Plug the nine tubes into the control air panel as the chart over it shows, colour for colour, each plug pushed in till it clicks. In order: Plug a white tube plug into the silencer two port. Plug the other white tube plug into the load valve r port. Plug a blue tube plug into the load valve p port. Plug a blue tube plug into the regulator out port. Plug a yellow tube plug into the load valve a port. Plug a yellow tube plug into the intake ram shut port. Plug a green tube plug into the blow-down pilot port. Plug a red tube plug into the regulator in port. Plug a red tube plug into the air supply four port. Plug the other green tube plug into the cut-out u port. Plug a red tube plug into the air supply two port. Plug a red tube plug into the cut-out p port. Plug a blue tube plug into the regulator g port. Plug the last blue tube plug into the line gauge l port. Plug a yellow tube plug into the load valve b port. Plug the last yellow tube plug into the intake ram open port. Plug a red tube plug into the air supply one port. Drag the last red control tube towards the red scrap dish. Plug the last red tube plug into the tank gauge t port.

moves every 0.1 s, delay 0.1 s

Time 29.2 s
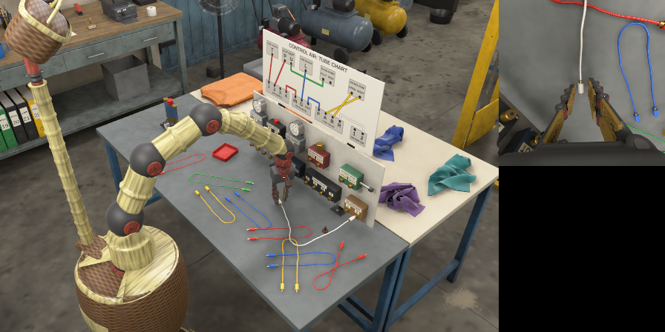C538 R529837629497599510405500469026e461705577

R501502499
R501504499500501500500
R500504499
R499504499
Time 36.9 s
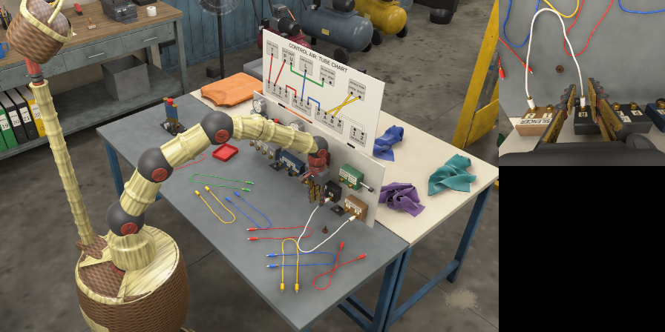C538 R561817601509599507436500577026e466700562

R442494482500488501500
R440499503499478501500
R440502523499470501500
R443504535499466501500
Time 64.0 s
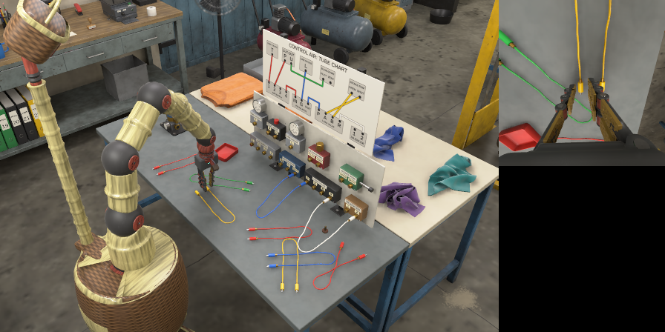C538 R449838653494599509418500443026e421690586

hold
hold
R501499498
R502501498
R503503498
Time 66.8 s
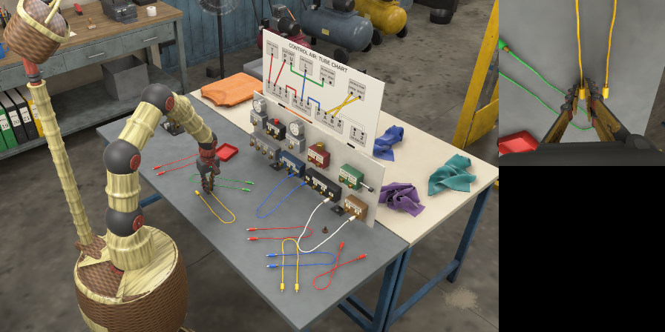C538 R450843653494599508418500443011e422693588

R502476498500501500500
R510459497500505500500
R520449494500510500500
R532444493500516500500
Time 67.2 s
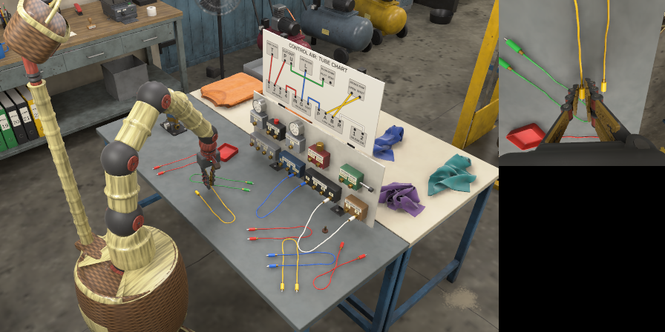C538 R454829652495599509414501449011e420686581

R540447490500520501500
R547452488500522501500
R552456486499523500500
R555463482499522499500
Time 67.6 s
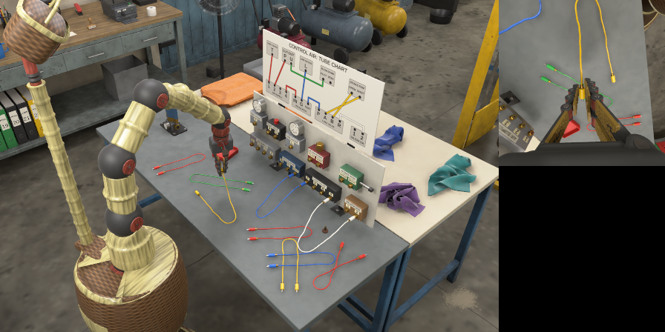C538 R472809648497599511403500477011e422680572

R558470479499521499500
R560478475500519500500
R562484474500519500500
R562492472500520499500
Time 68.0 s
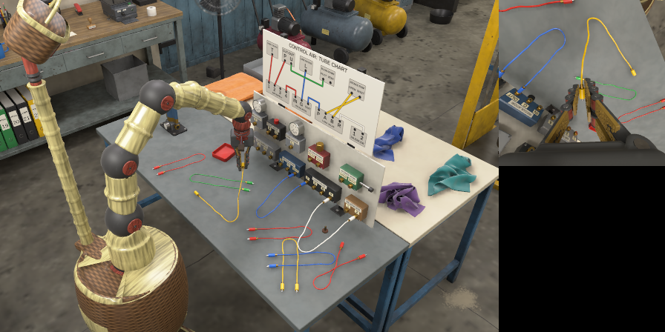C538 R496799639500599511400499504011e430680568

R562499471499521499500
R560507471499523499500
R558515472500525499500
R556524473500528499500
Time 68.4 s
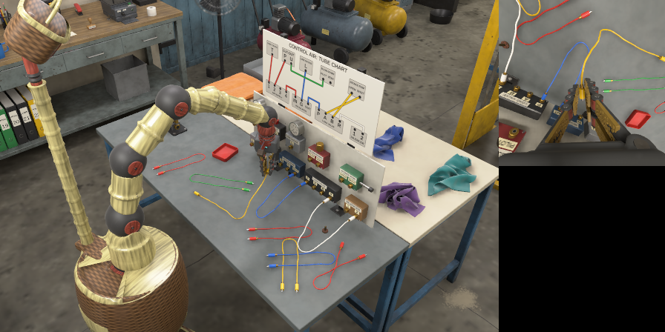C538 R521802627503599510407499536011e442685567

R554530475500529499500
R553534482499527498500
R551534491500525498500
R543529503500519498500
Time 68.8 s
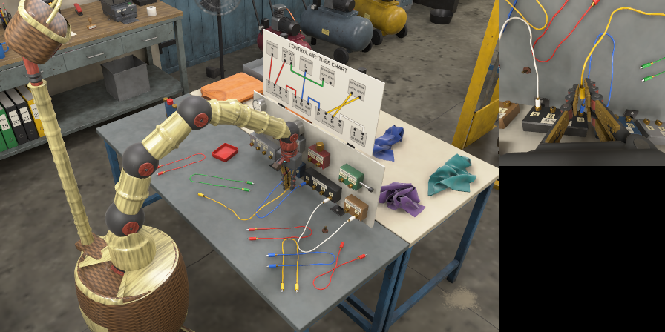C538 R543816620506600508427499568011e458696569

R534523511500513499500
R522515513500507498500
R513508511500504498500
R505502506
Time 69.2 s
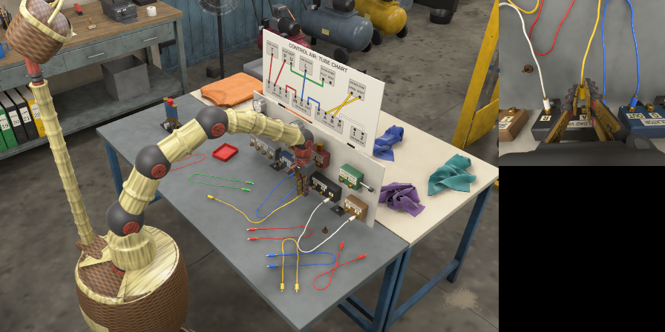C538 R554823624508600506436500577011e466706574

hold
R499499500
hold
hold
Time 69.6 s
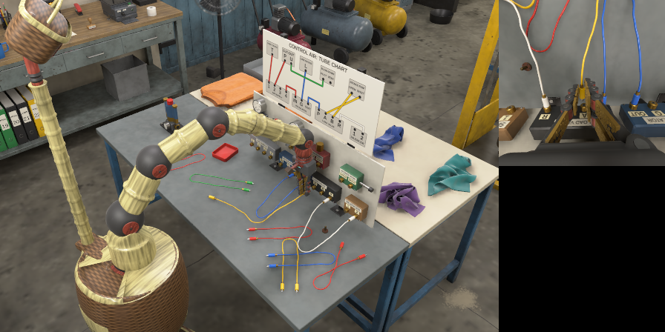C538 R555824625508599506437500577011e467707574

hold
R498498500
R497497501
hold
hold
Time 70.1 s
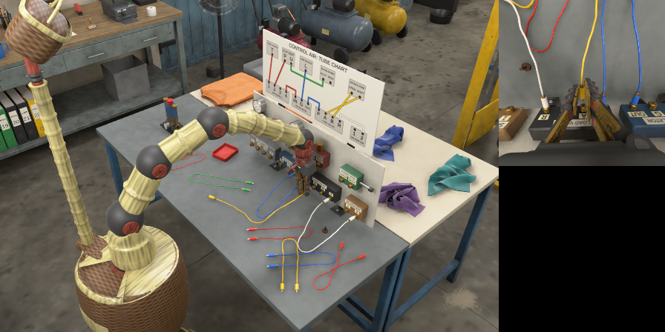C538 R554824625508599506437500577011e467706574

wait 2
R500498501
R502498503
R503498504
R503498504
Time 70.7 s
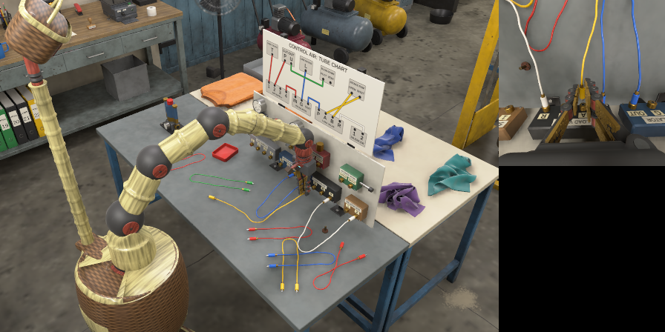C538 R555824626508599506437500577011e467708575

R503498504
R503497504
R503497503
R504498503
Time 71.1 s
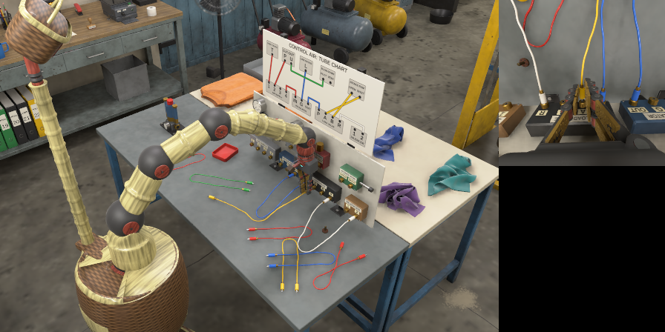C538 R557824628508600506437500577011e469709576

R504497504
R505497505
R506497506
R506497505
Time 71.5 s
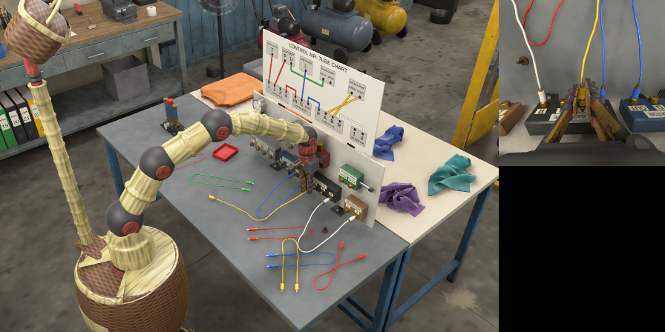C538 R558824628507600505437500577011e470711577

R506497505
hold
hold
R500497501
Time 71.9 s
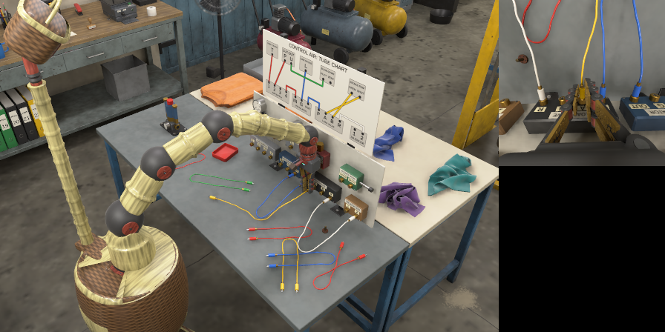C538 R559824629507600505437500577011e471712577

R498497499
hold
R498497499
hold
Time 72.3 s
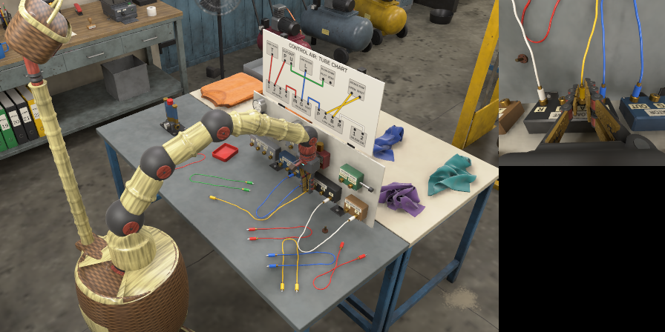C538 R559824629508599506437500577011e470711577

hold
R498497499501500500515
hold
R498497499500500500500
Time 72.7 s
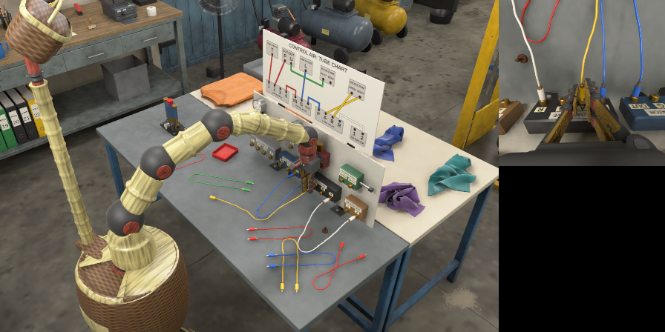C538 R559824629508599507436500577011e470710576

hold
hold
hold
hold
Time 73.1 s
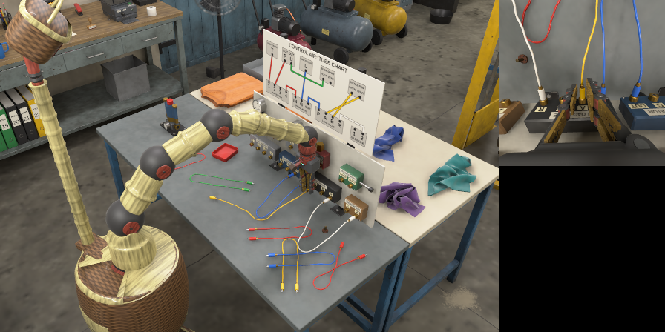C538 R558823629508599507437500577026e469710576

hold
R495495497
R489489492
R478482482
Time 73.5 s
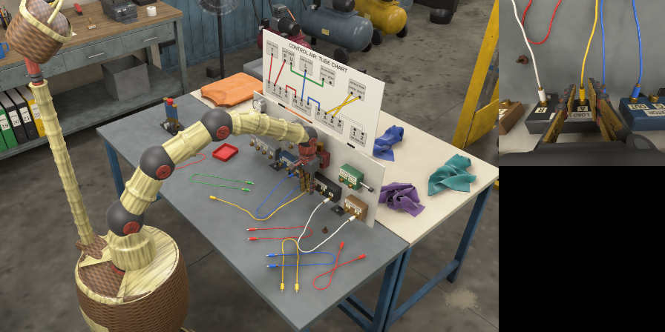C538 R556821627508599507437500577026e468708575

R465479471
R453481466500498500500
R445488466500494500500
R440495477499485501500
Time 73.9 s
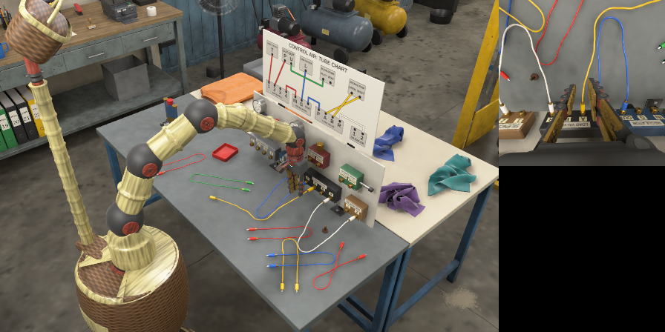C538 R540816615509599508434500575026e454693566

R438499492499474501500
R439502508499465501500
R444503516499461501500
R447504520499460501500
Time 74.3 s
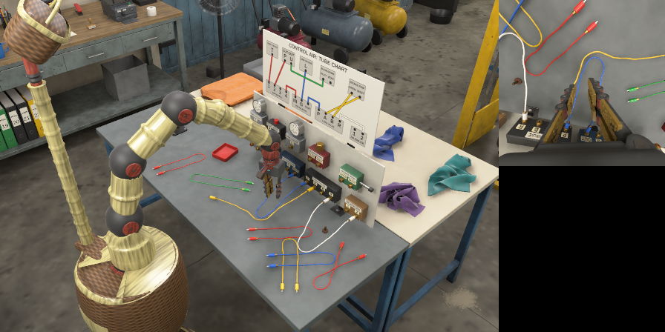C538 R516816615505599510408501540026e441685563

R449504521500460501500
R449504521500461501500
R449503521500461501500
R449503520500460501500
